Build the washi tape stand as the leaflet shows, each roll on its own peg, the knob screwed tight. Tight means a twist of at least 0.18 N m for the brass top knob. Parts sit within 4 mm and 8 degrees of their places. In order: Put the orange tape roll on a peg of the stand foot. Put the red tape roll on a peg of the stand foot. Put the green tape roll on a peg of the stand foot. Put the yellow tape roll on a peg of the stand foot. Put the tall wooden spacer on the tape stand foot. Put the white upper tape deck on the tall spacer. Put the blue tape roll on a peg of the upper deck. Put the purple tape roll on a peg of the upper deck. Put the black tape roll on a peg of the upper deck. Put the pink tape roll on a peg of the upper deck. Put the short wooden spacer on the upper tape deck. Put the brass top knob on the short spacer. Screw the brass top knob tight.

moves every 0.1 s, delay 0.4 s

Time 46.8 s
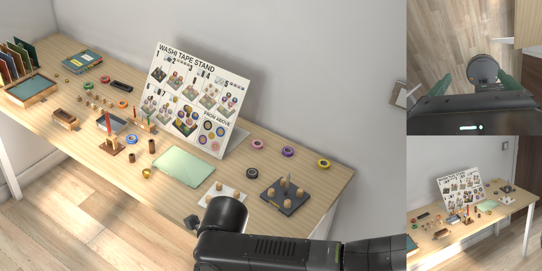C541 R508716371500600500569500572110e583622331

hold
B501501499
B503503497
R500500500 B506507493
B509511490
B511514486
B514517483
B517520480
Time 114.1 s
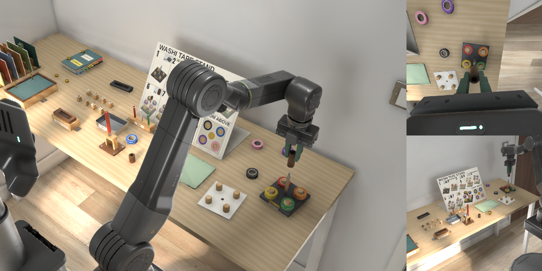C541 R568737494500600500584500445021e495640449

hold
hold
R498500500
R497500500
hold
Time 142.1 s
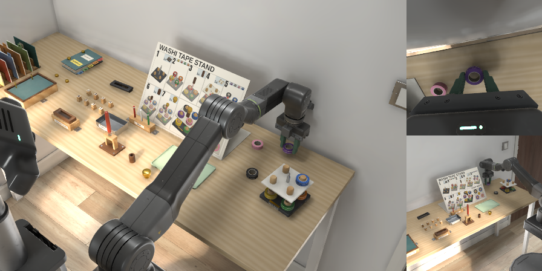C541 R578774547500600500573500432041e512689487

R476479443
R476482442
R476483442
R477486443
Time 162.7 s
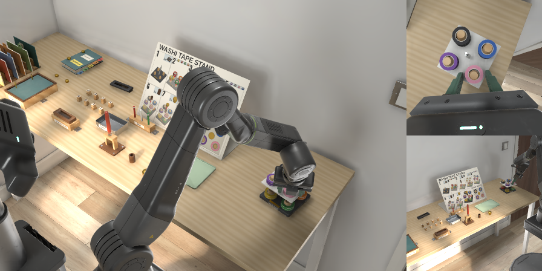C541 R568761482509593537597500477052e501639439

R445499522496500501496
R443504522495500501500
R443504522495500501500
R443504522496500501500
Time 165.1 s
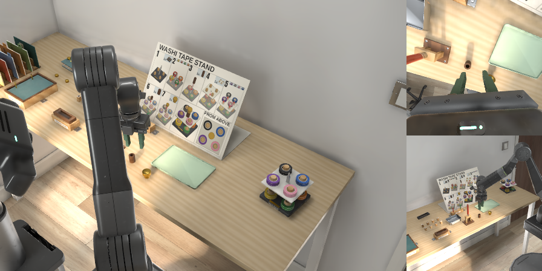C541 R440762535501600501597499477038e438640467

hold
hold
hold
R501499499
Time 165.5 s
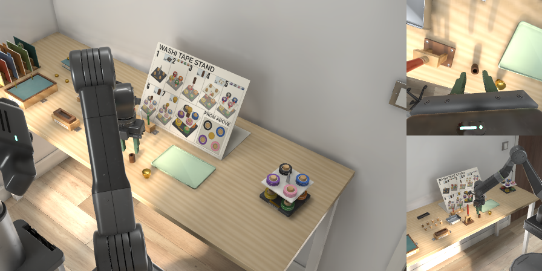C541 R438769537501600500597499477038e436644471

R502499498
hold
hold
hold
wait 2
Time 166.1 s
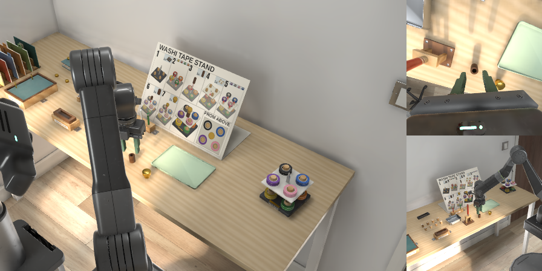C541 R438768536501600500597499477038e436644471

hold
R500508499
R501517500
R501520500
R501517499
R500510499
R500503499
hold
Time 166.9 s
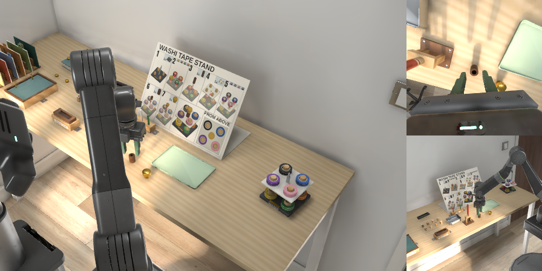C541 R438772536501600500597499477038e436646473

R500499498500500500477
hold
hold
hold
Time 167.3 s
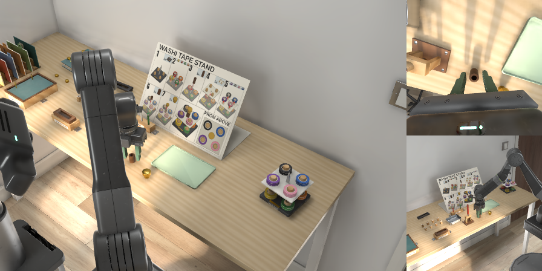C541 R438777536501600500597499477038e435648476

hold
hold
hold
hold
R501485499
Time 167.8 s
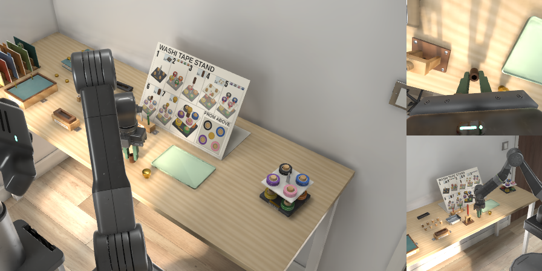C541 R438777536501600500597499477021e435648476

R503469499
R510457496
R519455493
R534460488500503501500
R547470484500507501500
R555480482500508500500
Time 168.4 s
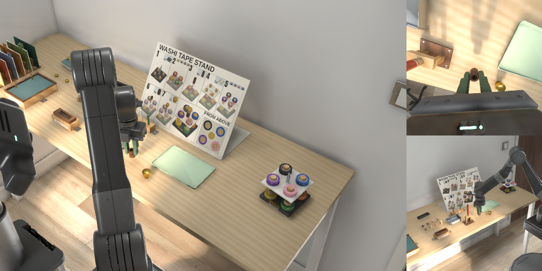C541 R439769536501600500597499477021e436645473

R557487482500507499500
R559490481500506499500
R559491480500507499500
R559490480500507500500
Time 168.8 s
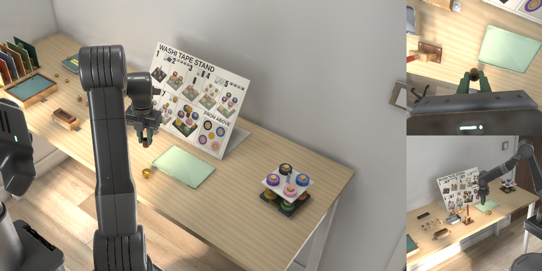C541 R455754531499600500596501471021e445636461

R559490480499507500500
R559490481500507499500
R559491481500507499500
R559490481500507499500
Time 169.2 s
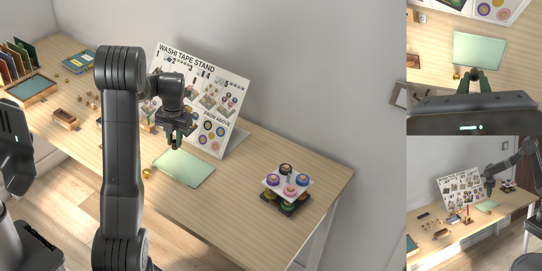C541 R480749523500600500592501461021e455633455

R559490481500507499500
R558490481500506499500
R558491481500506500500
R558491481500507500500
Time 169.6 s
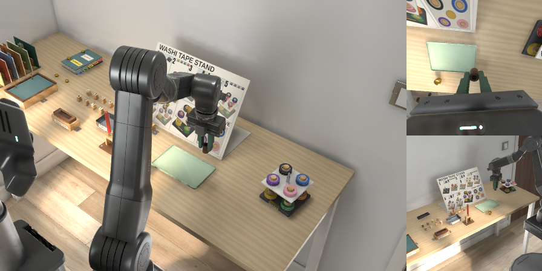C541 R506745515499600500588501452021e465632451

R558490481499507499500
R558490481499507499500
R558491481500507499500
R556494481500507499500
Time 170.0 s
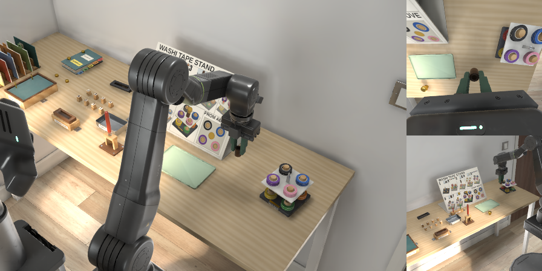C541 R531741506499600501582501443021e476633449

R550500483500506500500
R532513489500504500500
R513522496
R501517499
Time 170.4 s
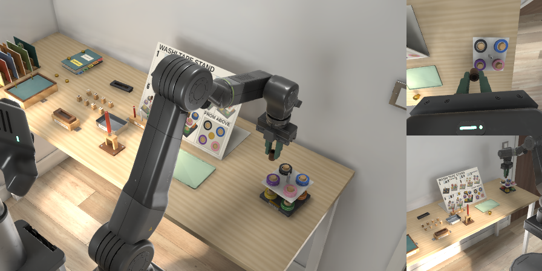C541 R557738498500600500576500435021e488637449

hold
hold
hold
hold
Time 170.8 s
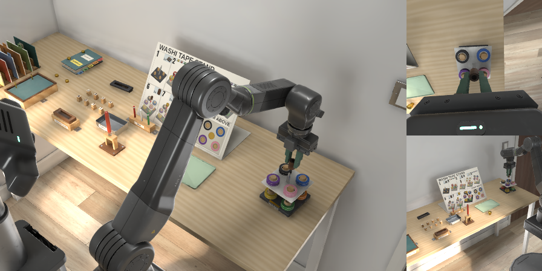C541 R568744494499600500573500431021e498643451

hold
R498499500
R497499500
hold
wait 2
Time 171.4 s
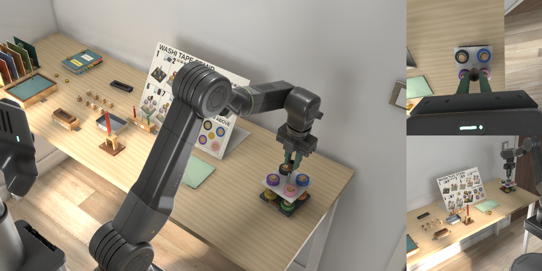C541 R568744494500600500573500431021e498643451

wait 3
R498504499
R498510498
R498513499
R499513499
R499513499
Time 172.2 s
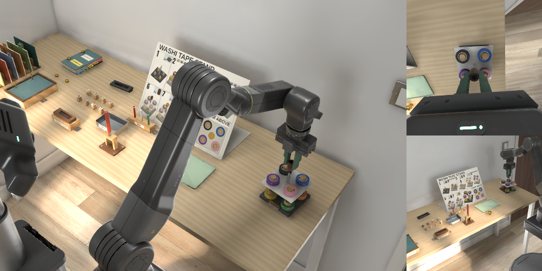C541 R568744495500600500573500431021e498643451

R499513499
R499513500
R499513500
R499513500
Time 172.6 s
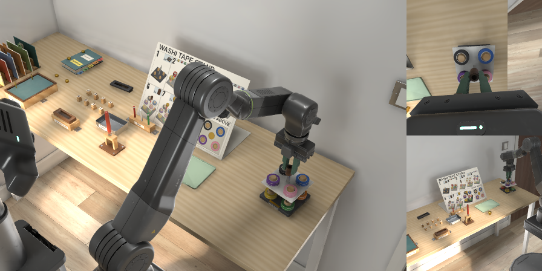C541 R567750494500600500573500431021e499644452

R499512500
R499507500
hold
hold
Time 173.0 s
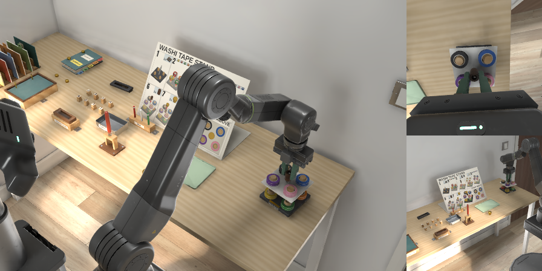C541 R567756494500600500573500431021e501646454

R499499500
hold
hold
hold
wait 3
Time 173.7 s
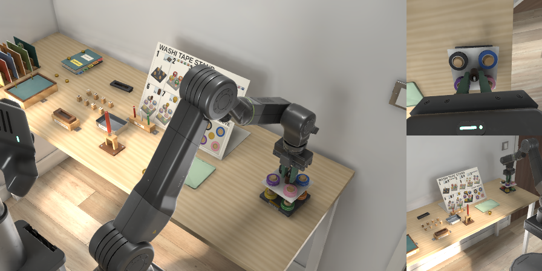C541 R567759494500600500573500431021e502647455

hold
R499499500500500500511
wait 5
R499496499
R499484499
R494474500
R475475504500499499503
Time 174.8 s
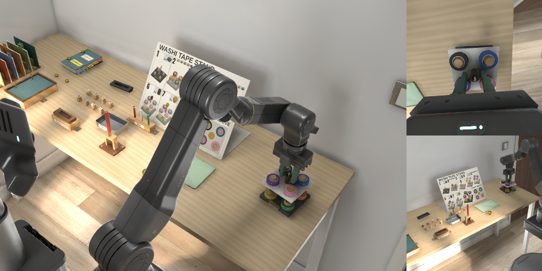C541 R567758494500600500573500431032e502647455

R456484508
R444494511500499500500
R440502511500499501505
R439506511500499501500
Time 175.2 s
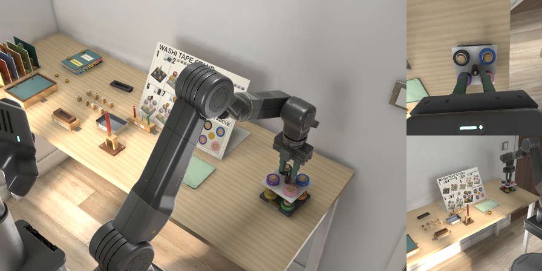C541 R566751495500600500573500432032e500645453

R439507511500498500500
R438507511
R438506511500499500503
R439506511501499501500
